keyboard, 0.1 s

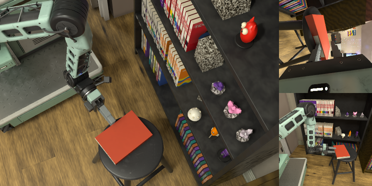R -99 1201 399, 62 18 -77, 12 -98 -13, 35. Camera 1610, 0 92 39, 100 0 0

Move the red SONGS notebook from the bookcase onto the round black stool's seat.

> d4 s5
